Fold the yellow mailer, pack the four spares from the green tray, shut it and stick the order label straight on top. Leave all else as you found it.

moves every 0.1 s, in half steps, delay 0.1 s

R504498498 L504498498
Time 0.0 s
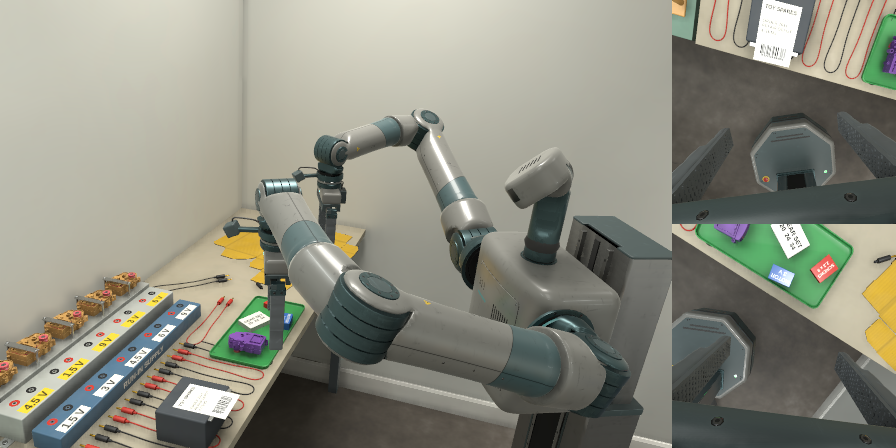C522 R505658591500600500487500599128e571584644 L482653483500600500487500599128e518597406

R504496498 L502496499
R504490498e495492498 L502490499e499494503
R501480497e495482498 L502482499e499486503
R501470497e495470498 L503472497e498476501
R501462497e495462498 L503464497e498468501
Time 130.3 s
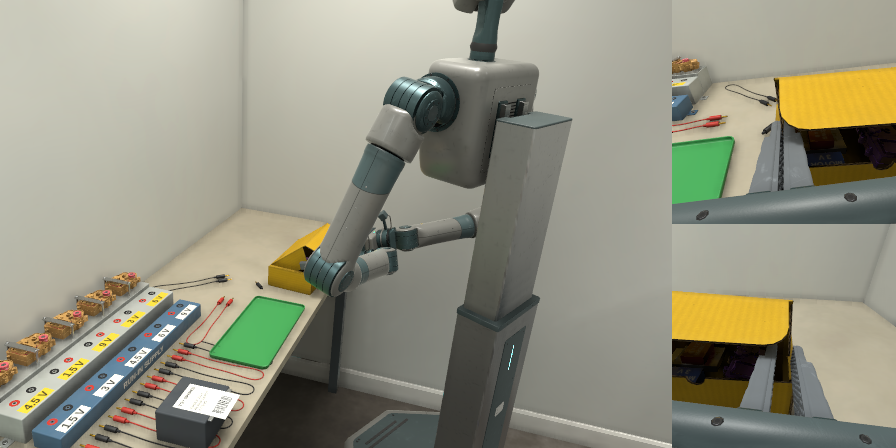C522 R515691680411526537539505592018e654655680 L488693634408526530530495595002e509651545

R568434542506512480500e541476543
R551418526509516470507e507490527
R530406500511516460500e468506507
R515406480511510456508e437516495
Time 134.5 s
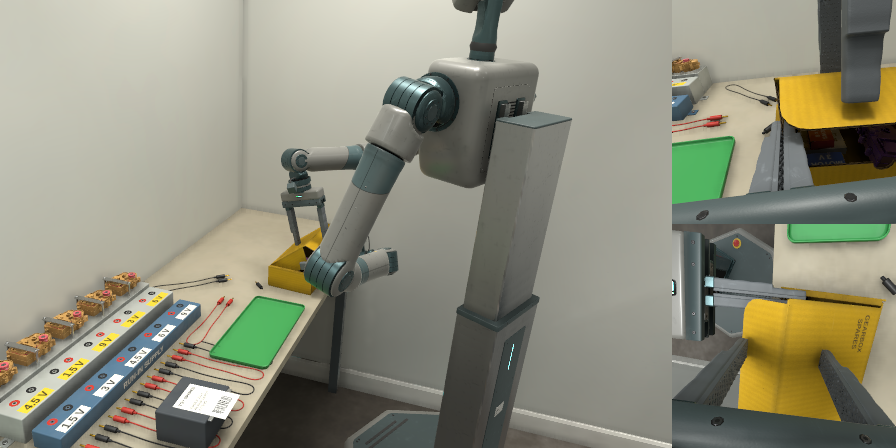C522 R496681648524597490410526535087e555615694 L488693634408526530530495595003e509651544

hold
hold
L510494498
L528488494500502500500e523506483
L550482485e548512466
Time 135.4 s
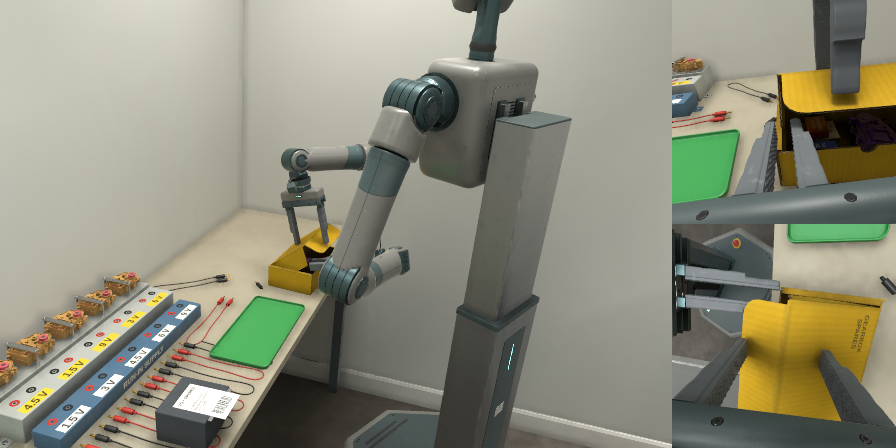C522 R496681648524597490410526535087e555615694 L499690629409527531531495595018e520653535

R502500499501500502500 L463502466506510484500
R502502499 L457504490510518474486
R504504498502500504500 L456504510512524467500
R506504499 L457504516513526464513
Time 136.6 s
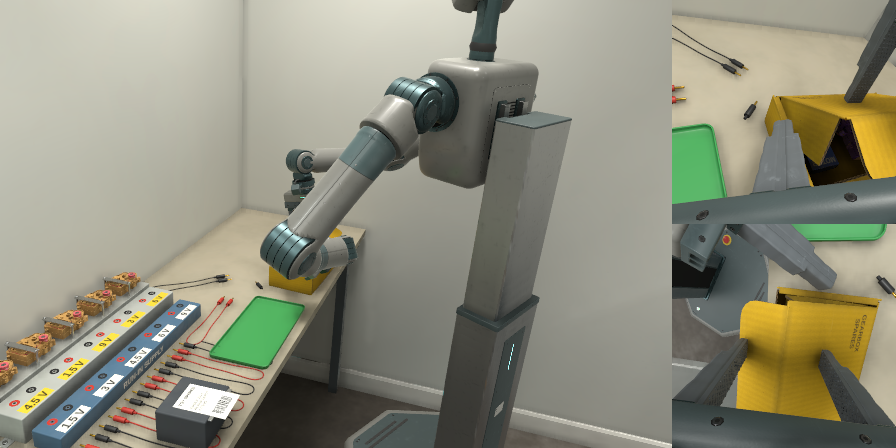C522 R496683648519598493409520535087e558617696 L478695632448554565550458575000e485624516

L500524511
L503516501
R504502498
hold
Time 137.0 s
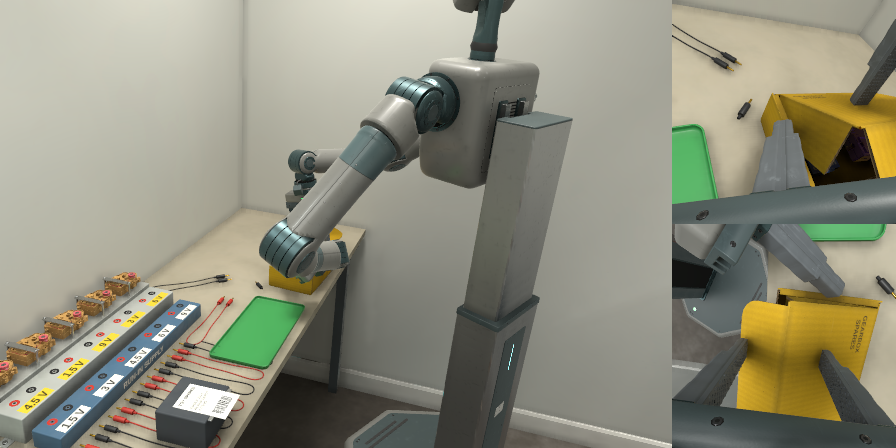C522 R497683648517598493408519535088e558617696 L477697633449553567550455574000e486625516

L503516501495500498500
hold
hold
R503504501503498507496
R501508502505496515492
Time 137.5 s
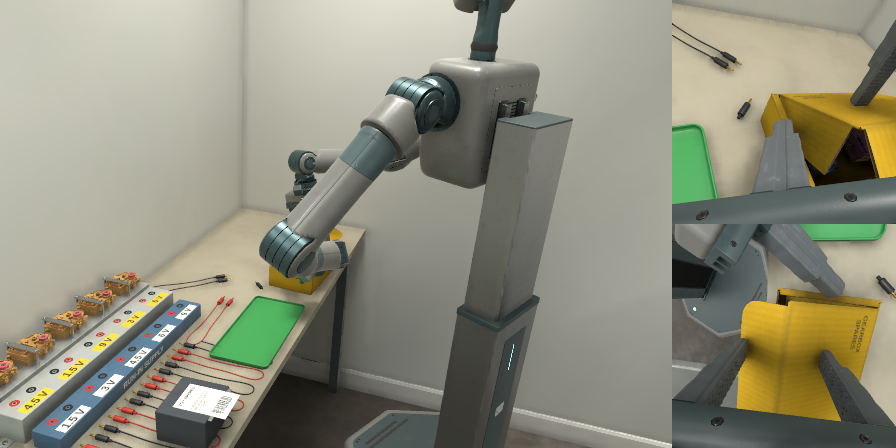C522 R497683648517598493408519535086e558617696 L477697633449554567550455574000e486625516

R501510502508496523500
R499510503509496525492 L503514501
R495512504511498530500
R493512505512500534492
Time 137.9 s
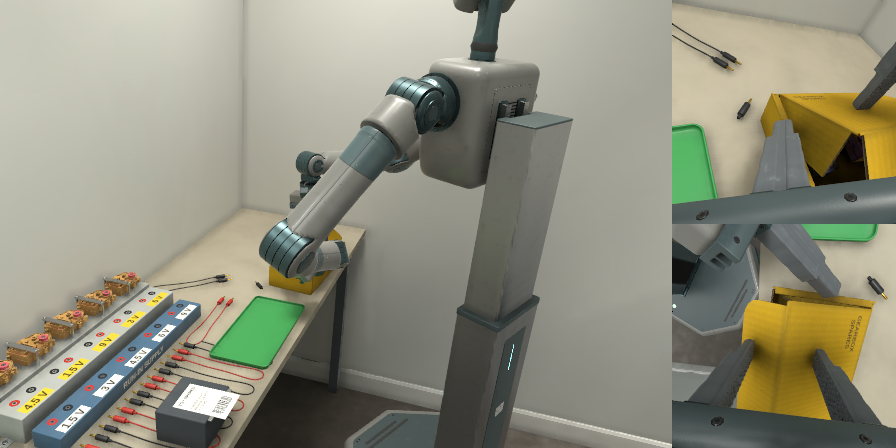C522 R496685648504600498406505534072e563620700 L477697633449554567550455574000e485625516

R492514506514500537500
R492514506515500539492
R492518506516500541500
R493518505514500542497
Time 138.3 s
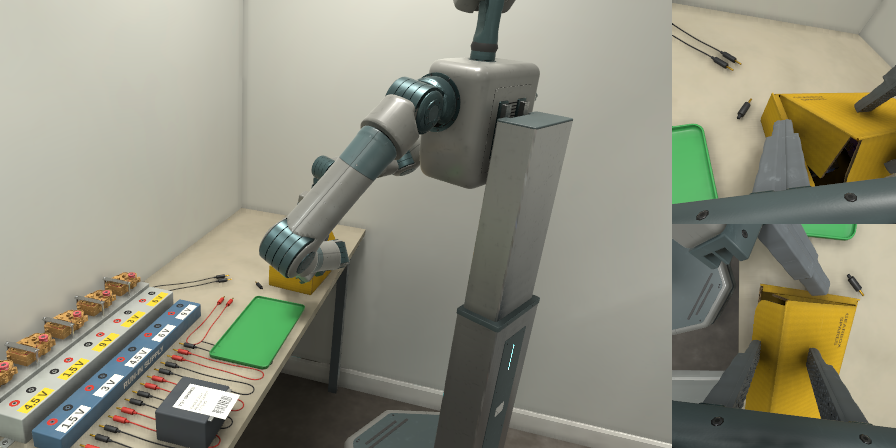C522 R495687648483598506407482533056e569624703 L477697633449554567550455574000e485625516

R497522503513500540500
R503524501512500534500
R504524500509500526500
R506522499507500517500
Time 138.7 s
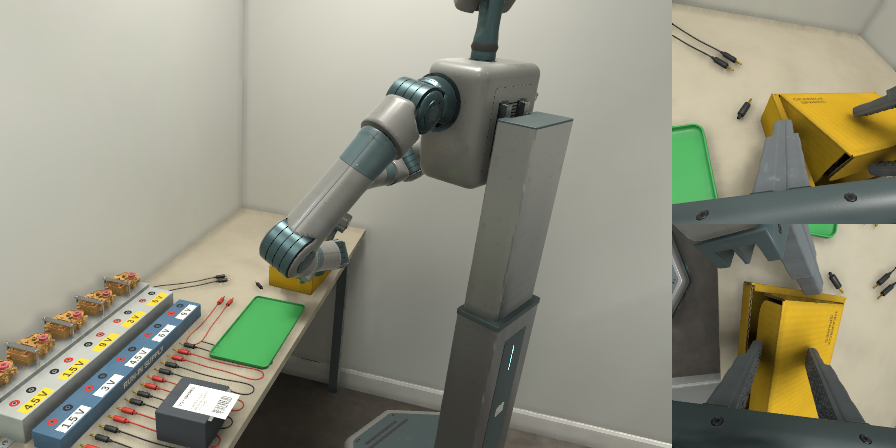C522 R495691649462592514414460531053e576629704 L477697633449554567550455574000e485625516

R504518500500500500500
R506516499495500483500
R506514499489500470500
R508516499487500464512
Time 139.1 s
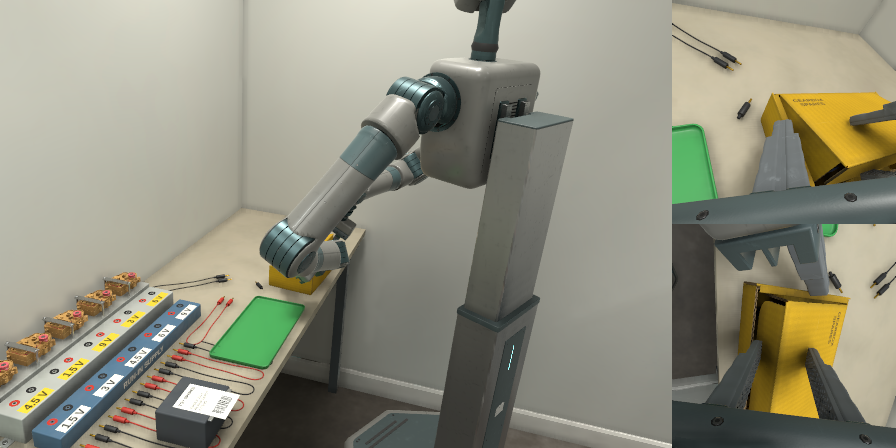C522 R496693648463592513414460531054e576629703 L477697633449554567550455574000e485625516

R510516498488500468500
R517518495491500474510
R521520493492500482500
R521524493494500487500
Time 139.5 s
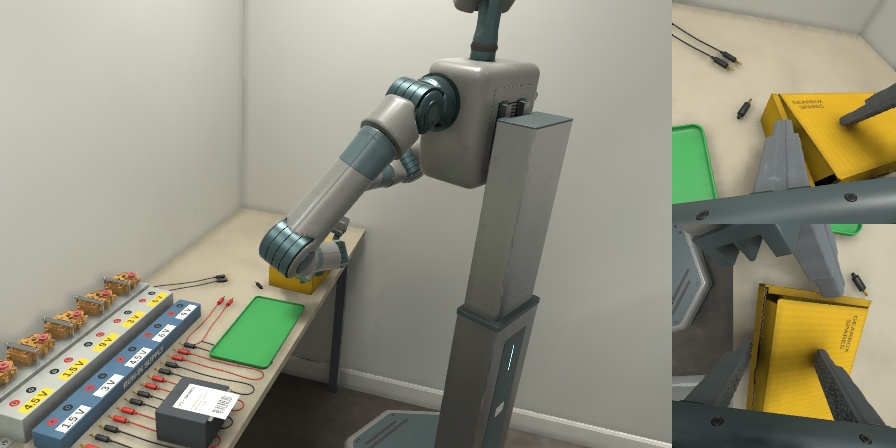C522 R498696648479598508408478533077e573627701 L477697633449554567550455574000e485625516

R517528495
R514528496
R508522499
hold
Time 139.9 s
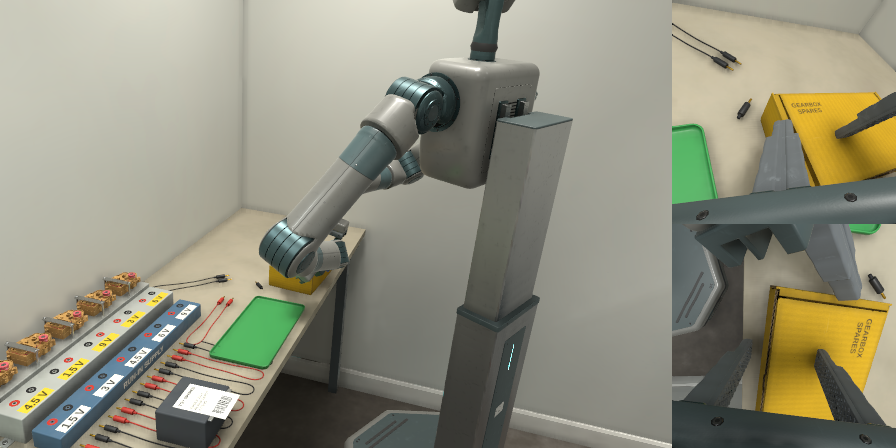C522 R499700647483598506408482533077e573629700 L477697633449554567550455574000e485625516

hold
hold
R502468504499500498496 L504484479491500504500e487484495
R498436512497500499479 L503456453484498509500e480466478
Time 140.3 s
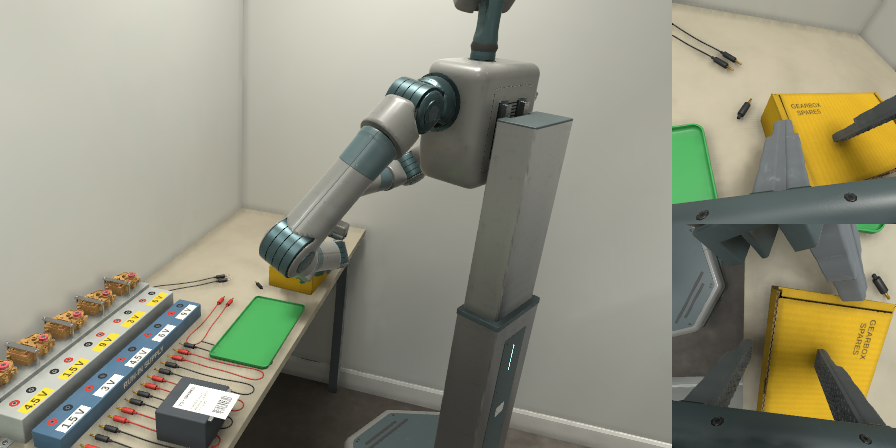C522 R500700647483598506407482533075e574629701 L477697633449554567550456574000e485625516

R486414532494502501500 L504452413477502517500e479446457
R477418552490506502482 L503464385471504523513e486438443
R470428567486506504500 L503484366468508527500e493436438
R467436575485508505481 L500492360467508530495e498438440
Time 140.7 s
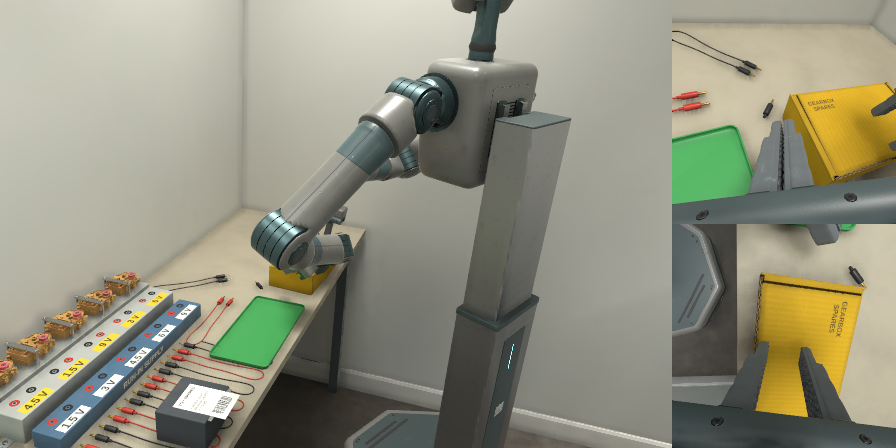C522 R496687654482598502408483536038e573623708 L478691616444558559556474579013e482615508

R464440579485508505500 L496496360465508530500e499438442
R463440579485508505481 L497496362465508530504e499440448
R463440579485506506500 L497496362464508529500
R465442574485506506500 L499496361466508528487
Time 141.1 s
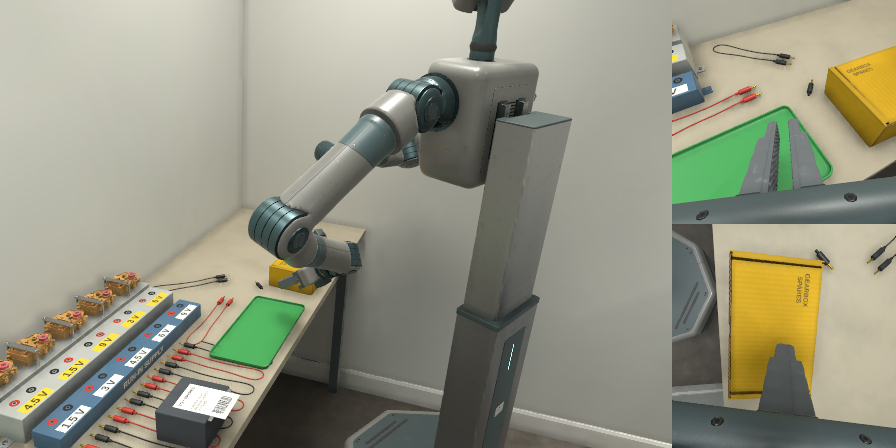C522 R489677668480598493410484542000e575617717 L477691592437559550562500578012e482604498

R477458553 L498496359466508528500
L500496358467508530508
L498496359465508530500
L499496361465508530495
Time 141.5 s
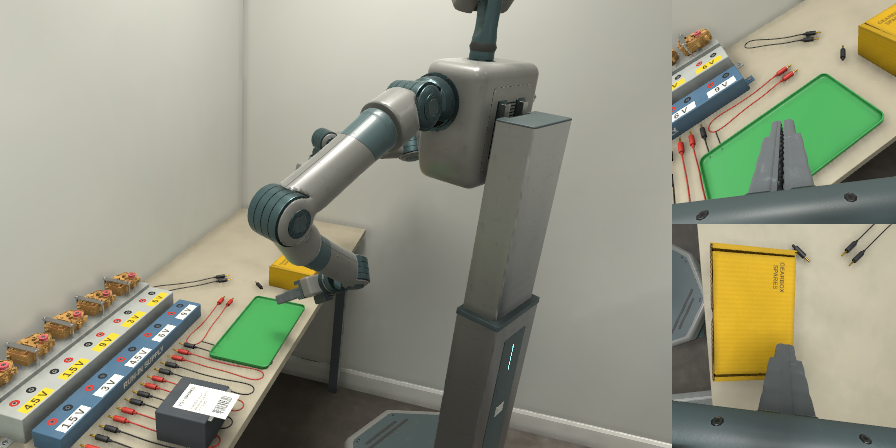C522 R486672674478597489411485544000e576614720 L477690568430558542564526572012e483595491

L499496361464508529500
L499496361466508528513
L499494361464508529500
L499494361467508530512
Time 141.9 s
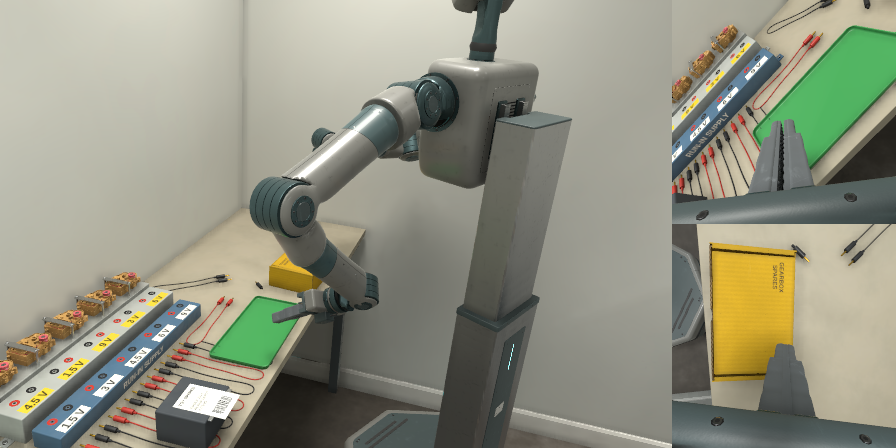C522 R486672674478597489411485544000e576614720 L476690544423553534562550561013e485590487

L499494361465508530500e510494489
L499496361466508528500
L499496361464508529500
L499496361464508529503
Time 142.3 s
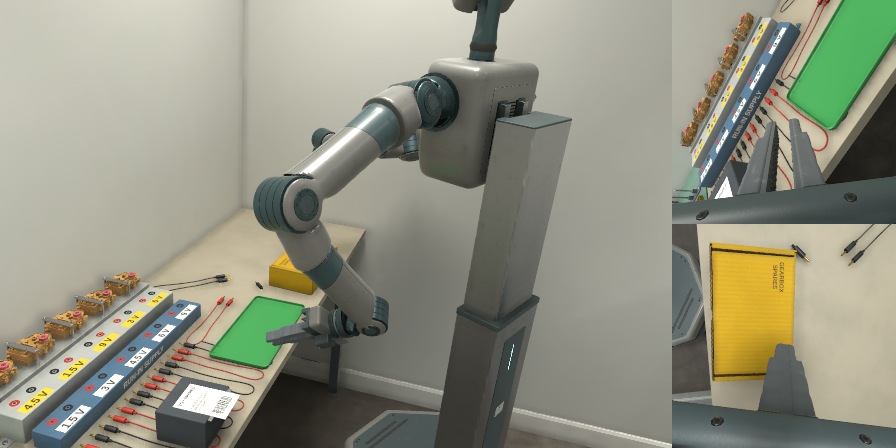C522 R486672674478597489411485544000e576614720 L476689520416546529554571545014e487589485

L499494361465508530500
L499494361467508530500
L499496361466508528500
L499496361464506529503
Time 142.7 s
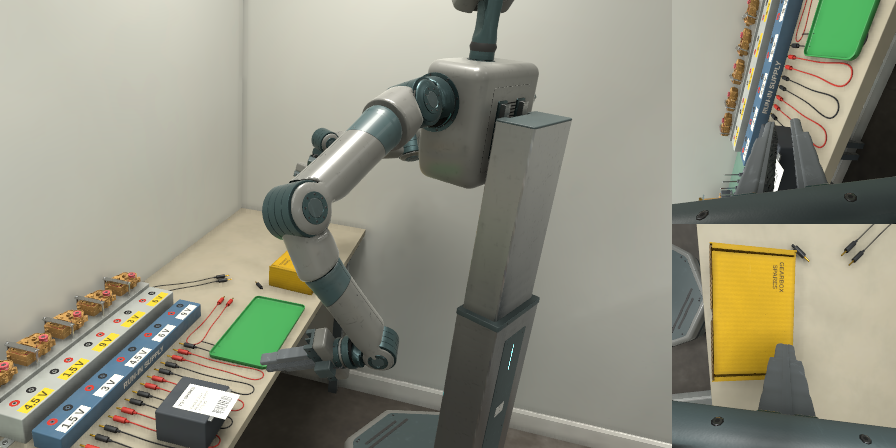C522 R486672674478597489411485544000e576614720 L475689496411537526543586526017e493591482

L501496362464506529500
L499500372464506529500
L470518417464506529500
L443534468468506527500e522556516
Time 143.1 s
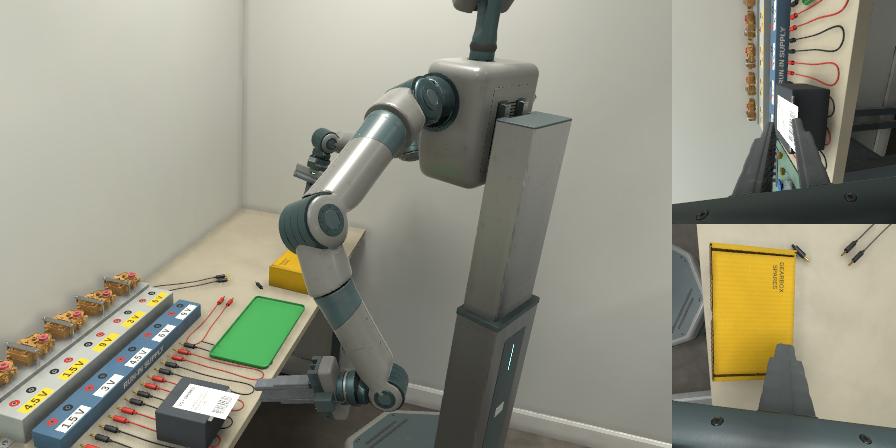C522 R486672674478597489411485544000e576614720 L474689475407526524529596505020e501598480

L442532501478504520500
L465520509487500510500
hold
L502500499498498501500
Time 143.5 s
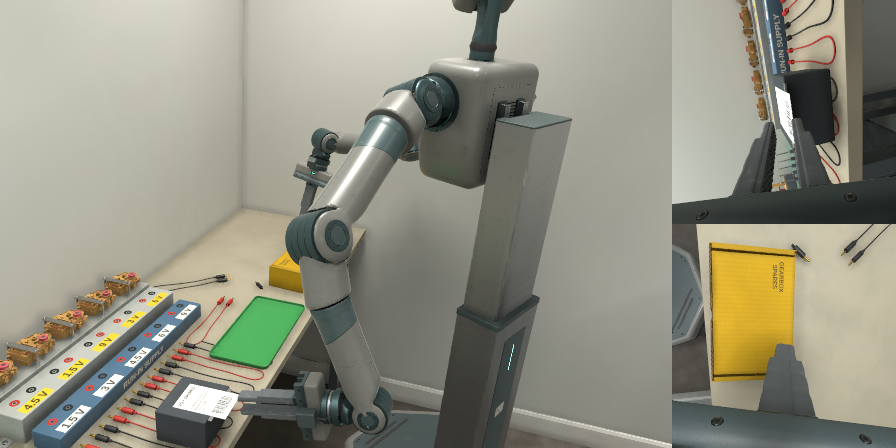C522 R486672674478597489411485544000e576614720 L466693475405521523520598495020e502603483

hold
hold
hold
L483510505
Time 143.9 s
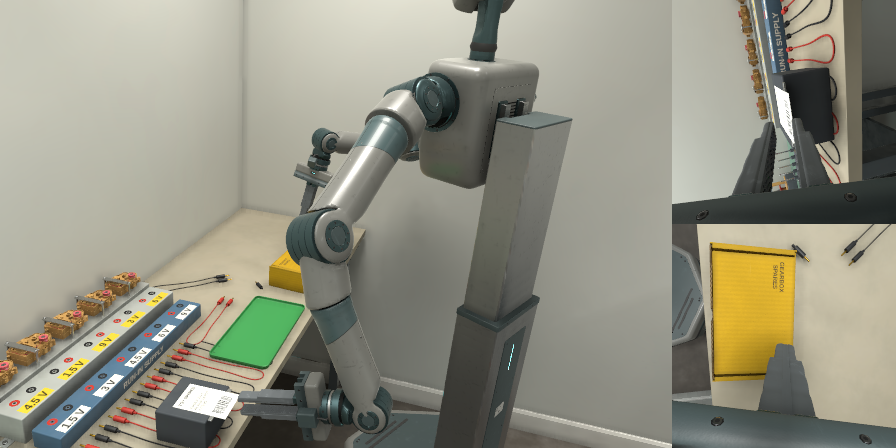C522 R486672674478597490411485544000e576614720 L467693475405521523520598495020e502604483

L467522510
L455522513
L460514513
L473504507
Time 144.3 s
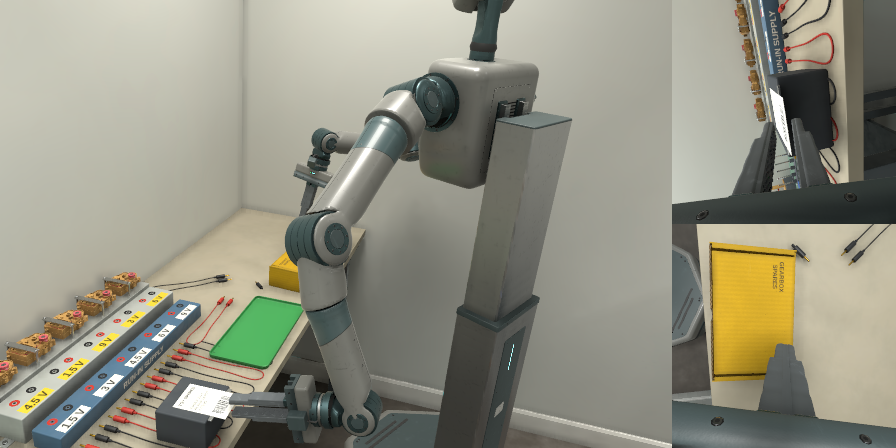C522 R486672674478597489411485544000e576614720 L460697477405520523520598495020e501605484

hold
hold
L503496501500500500480
hold
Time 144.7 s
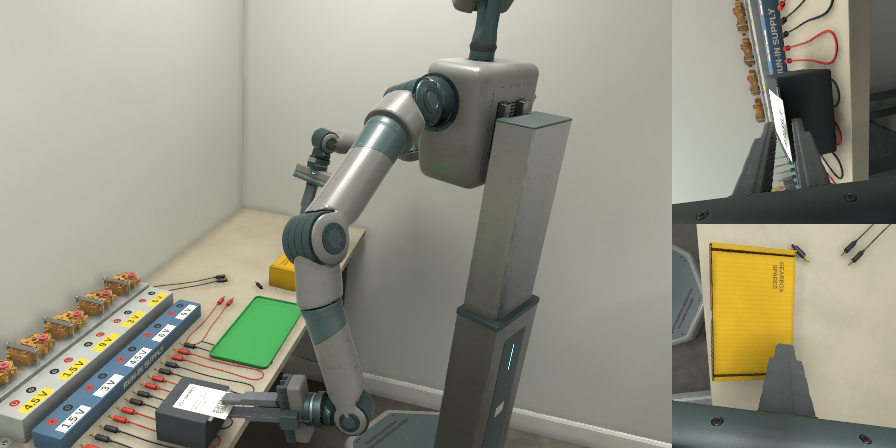C522 R486672674478597490411485544000e576614720 L458697477405521523520598495016e500605484

hold
hold
hold
hold
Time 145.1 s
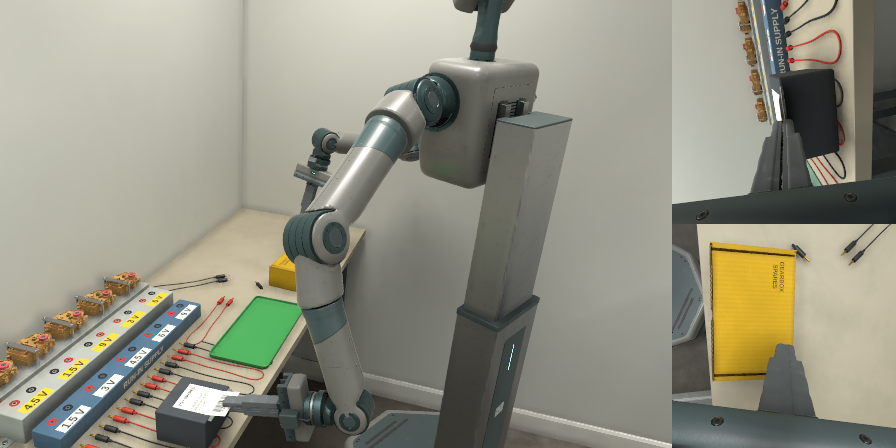C522 R486672674478597489411485544000e576614720 L458696477405519523519598495000e500605484

L504502500
L508486499
L513468499
L516450497
L516440497
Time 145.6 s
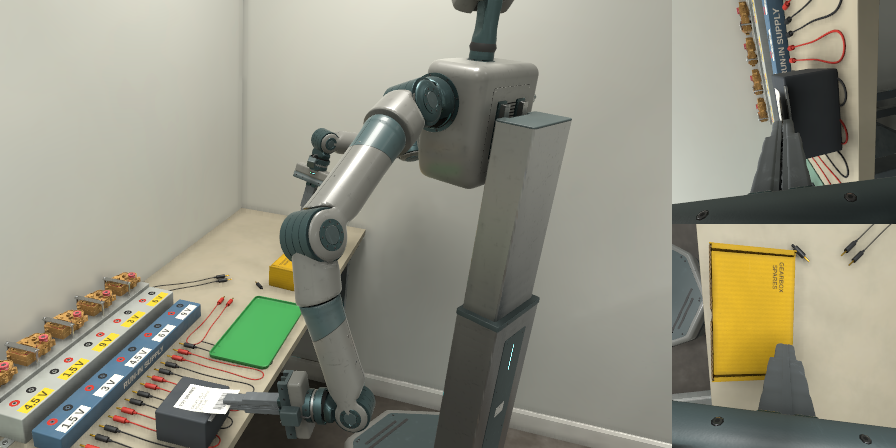C522 R486672674478597490411485544000e576614720 L459693477405521523520598495000e498601483

L512438497
L508442499
L504460498
L504478498
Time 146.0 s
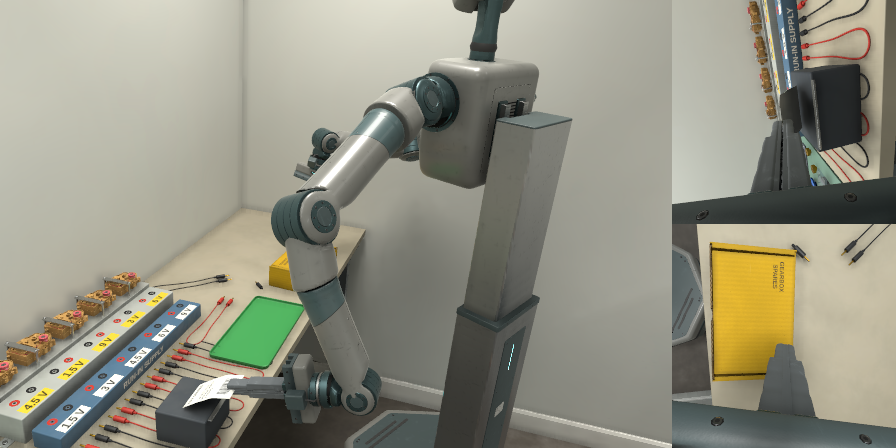C522 R486672674478597489411485544000e576614720 L461683476405521523520598495000e494593482

R502498499
hold
hold
L503498501
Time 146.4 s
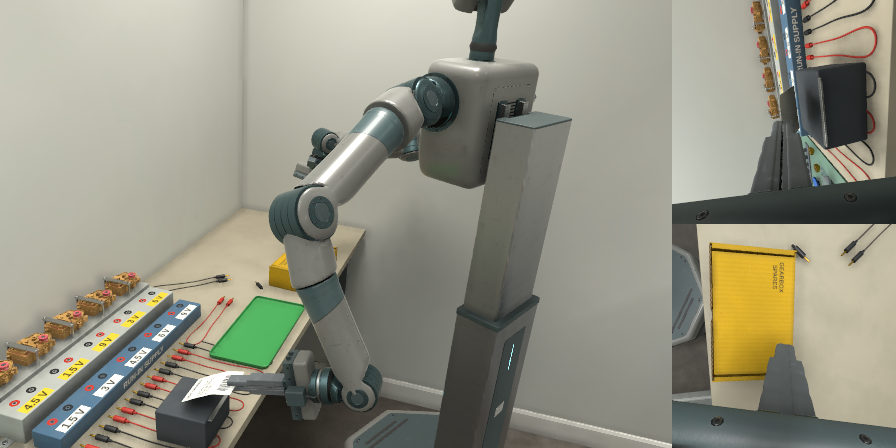C522 R486672674478597490411485544000e576614720 L461682476405521523520598495000e494592482

L507496525
L512494569
L516492608500502500500
L519490629
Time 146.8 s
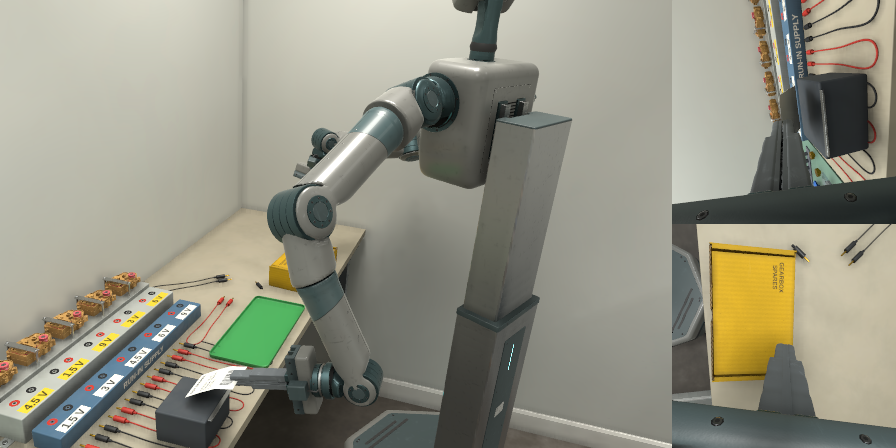C522 R486672674478597490411485544000e576614720 L462682485405521523520598495000e492592482

L521490635500504500500
L522490636e482510519
L522488636501504502500
L522488636
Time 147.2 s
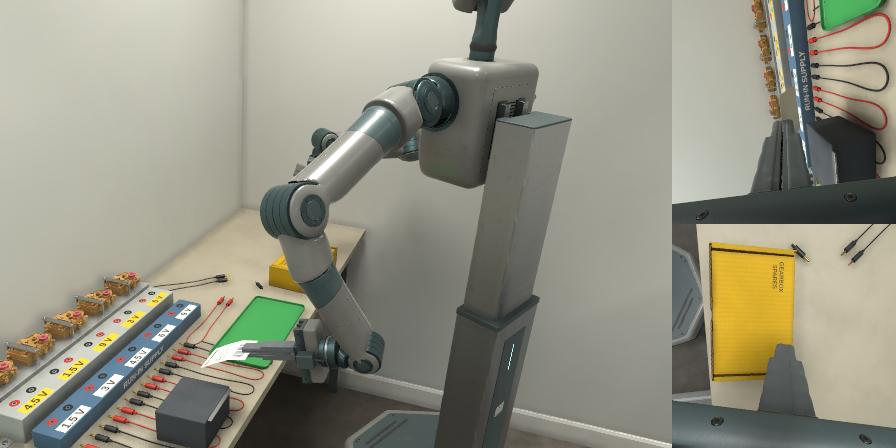C522 R486672674478597490411485544000e576614720 L465681508405521524520598494000e489592485

L522490636501504502500
L522490636
L522490636500504500500
L522488636
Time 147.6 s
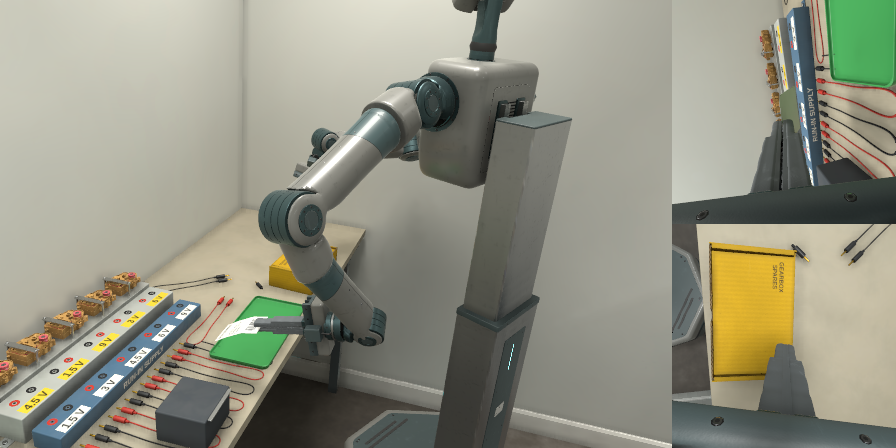C522 R486672674478597490411485544000e576614720 L468679532405521525520598494000e489598488

L522490636500506500500
L524492636
L526494635e520566531
L530496635503504501500e532574530
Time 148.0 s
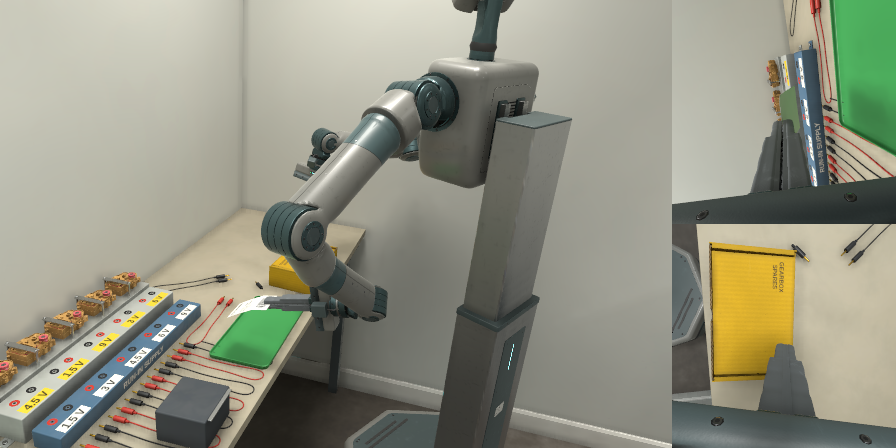C522 R486672674478597490411485544000e576614720 L471678555406521527520598493000e491607493

L534498634e541578530
L538500632
L539504631500504500500e549586547
L538506632e554588553
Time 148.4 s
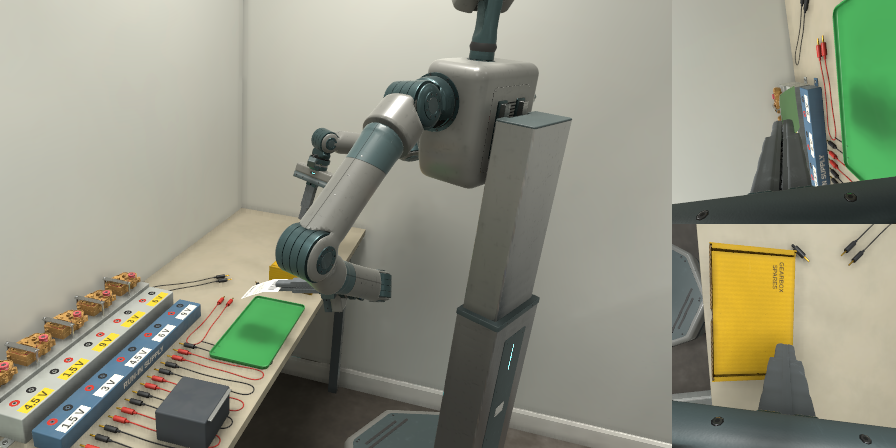C522 R486672674478597490411485544000e576614720 L477678578406521528520598494000e498622500

L539506631500504500500
L539506631
L541506630500504500500
L539506631e535576596
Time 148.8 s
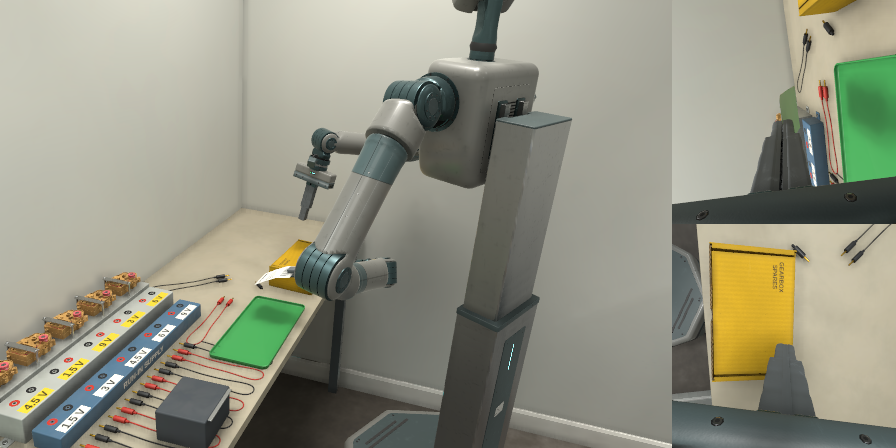C522 R486672674478597489411485544000e576614720 L483680600407521529520598494000e507637512

L539506631500504500500e533570601
L540506633e534566608
L542506632500504500500e537560610
L542506632e538554612
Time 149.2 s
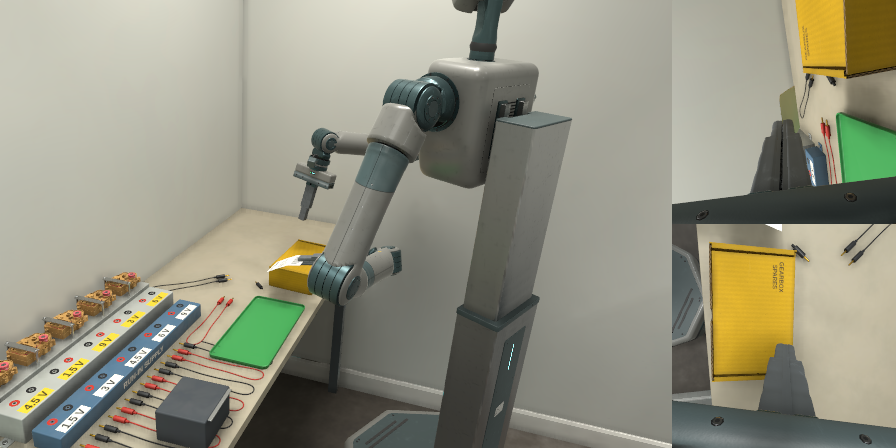C522 R486672674478597490411485544000e576614720 L489681623407520530519598493000e513649530

L541508630500504500500e539546614
L539508631e539540616
L539506631e540532618
L539506631500504500500e540526618
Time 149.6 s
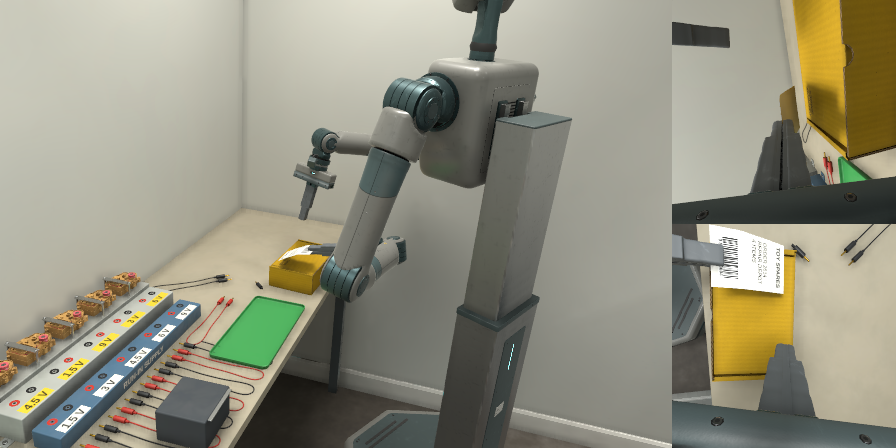C522 R486672674478597490411485544000e576614720 L495683646407520531519598493000e520656550

L534504608e533518597
L522502565e519508559
hold
hold
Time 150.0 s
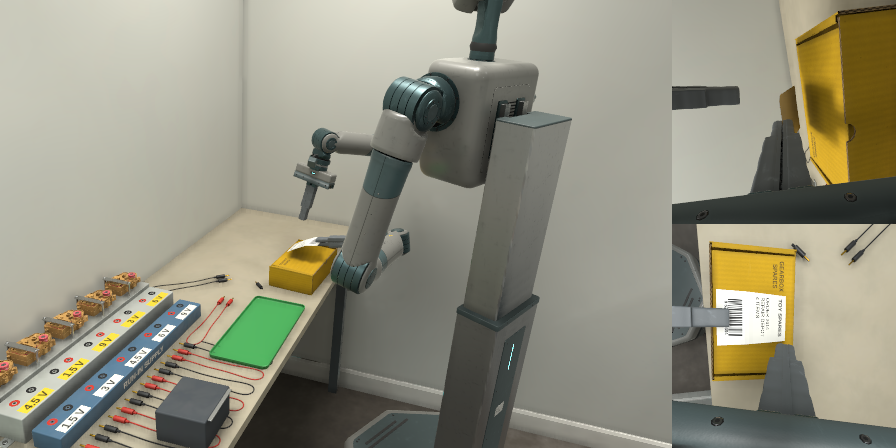C522 R486672675478597489411485544000e576614720 L499684660407520532519598493000e525658562

hold
hold
hold
hold
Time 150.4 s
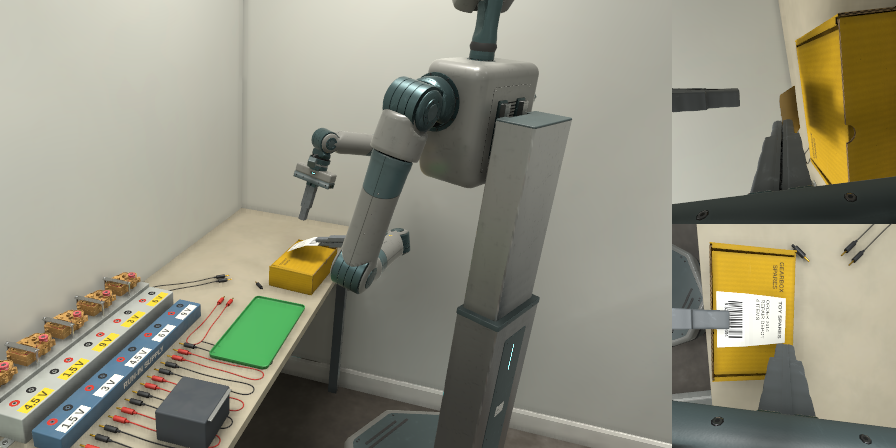C522 R486672674478597489411485544000e576614720 L499684660408520533519598493000e525658562

R495522489497496497500 L502512499
R490544476494490492500 L502526499500498500500
R486564467493486488500 L504536498
R484568463493486488500 L506538498
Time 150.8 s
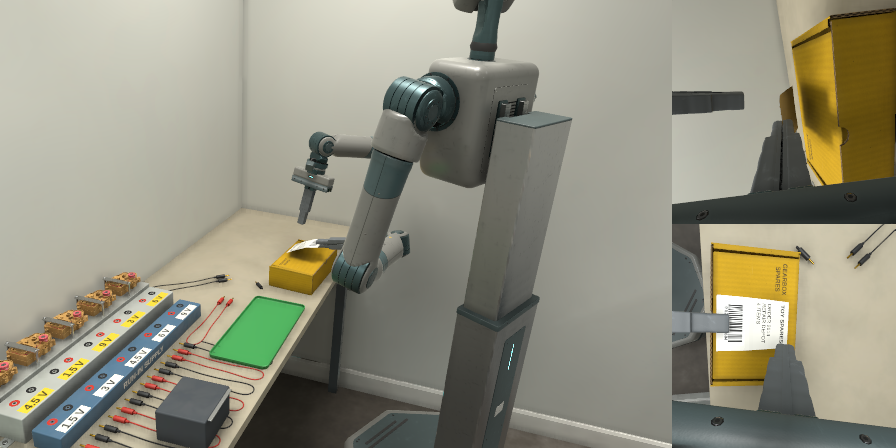C522 R484678671482597486409489540000e573615716 L499687660407520532519598493000e526659563

R486570469493486490500 L508538494
R491570474496488491500 L511536495
R492568482498492494500 L509524496
R497566488
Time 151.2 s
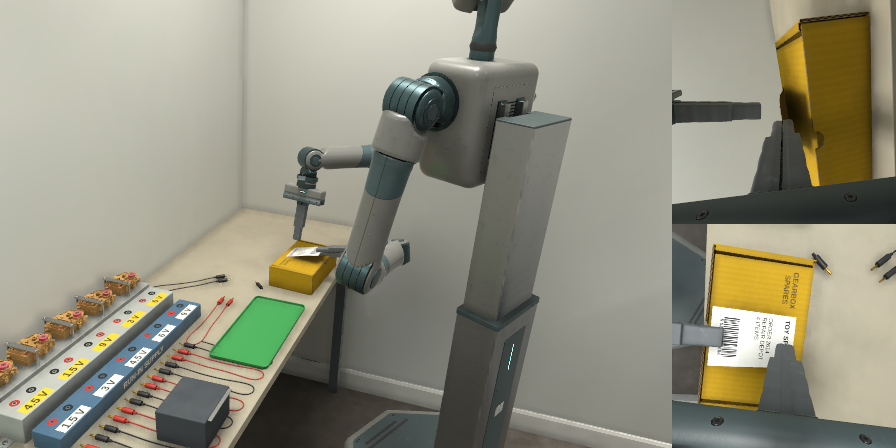C522 R482690667490598482406496534000e569618709 L500694659407520532519598493000e528659563

R500558496
R502546499
R502526499
L502498499500500500513
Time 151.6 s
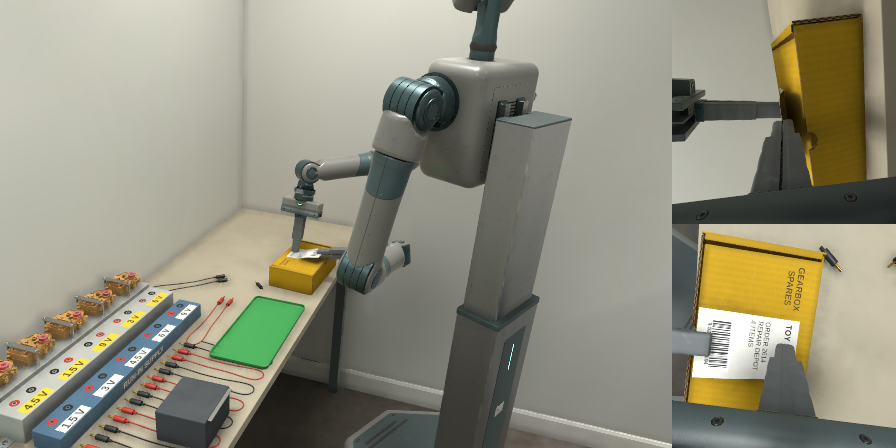C522 R482698666490598481406497533000e568621706 L500694659407520532519598493000e528659563

R503510501500500500500 L504494498
L507488497
L530482489
R503506501 L556478478500500500509e521506489
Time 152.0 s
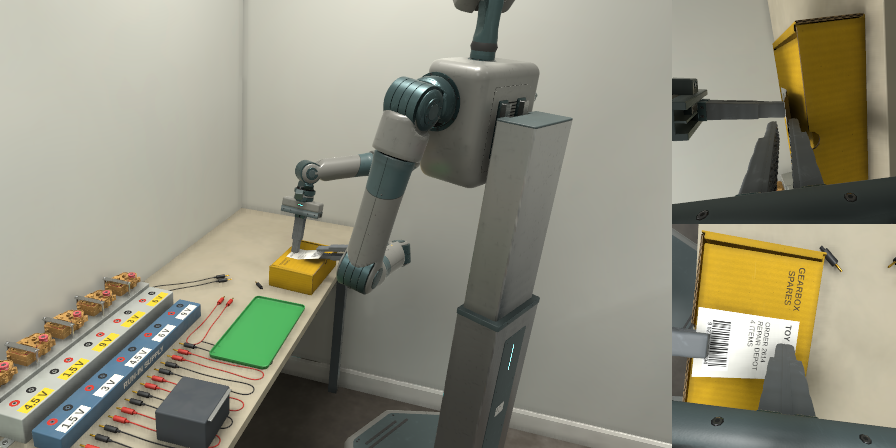C522 R482698666490598481406497533000e568620705 L501693659407520532519598493013e529659563

R504494500 L570472465e535506474
R504476498500500500528 L565464454500500500514e548506455
R510460498 L554456444e555502437
R520452491 L545452437500500500514e559498424
